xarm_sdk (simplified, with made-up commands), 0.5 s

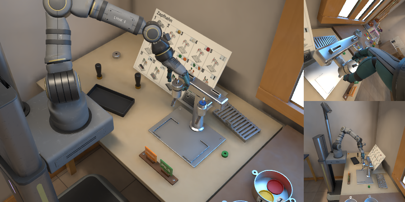R 402 -193 259, 0 0 -100, 16 -99 0, 52, tips 12 7 105, 20 71 106, 6 71 105. Base. Camera -340 -810 1198, 48 48 -73, 72 -70 1
arm.set_servo_cartesian([402.0, -192.7, 258.7, -179.9, 0.0, 9.4])
arm.set_gripper_position(547)
arm.move_thumb(12.3, 6.7, 104.9)
arm.move_index(20.0, 71.2, 105.6)
arm.move_middle(5.7, 71.1, 105.2)
base.move(0.0, 0.0, 0.0)

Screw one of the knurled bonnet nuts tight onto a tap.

arm.set_servo_cartesian([401.0, -194.2, 257.9, -180.1, -0.1, 64.1])
arm.set_gripper_position(548)
arm.move_thumb(12.4, 6.8, 104.9)
arm.move_index(20.0, 71.4, 105.6)
arm.move_middle(5.7, 71.3, 105.3)
base.move(-0.1, 0.1, 0.0)
